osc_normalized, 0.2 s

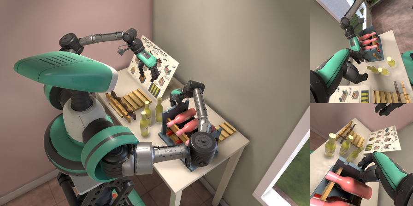R 473 11 193, -2 -4 -100, 3 100 -4, 6, tips 15 36 125, 25 56 126, 6 57 125, -10 42 56, -21 38 54. L 396 156 331, 1 1 -100, -42 91 1, 41, tips 15 -19 124, 23 -75 125, 6 -75 125, -10 -40 66, -22 -39 59. Base. Camera -125 -651 1093, 41 58 -70, 82 -57 1

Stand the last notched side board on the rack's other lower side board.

[-0.003, 0.001, 0.011, 0.000, 0.000, 0.000, 0.87, -0.013, -0.096, 0.032, 0.012, 0.054, 0.016, 0.002, 0.045, 0.016, 0.000, 0.000, 0.000, 0.000, 0.000, 0.000, 0.000, 0.000, 0.000, 0.000, 0.000, 0.000, 0.14, 0.000, 0.000, 0.000, 0.000, 0.000, 0.000, 0.000, 0.000, 0.000, 0.000, 0.000, 0.000, 0.000, 0.000, 0.000, 0.000, 0.000, 0.000]
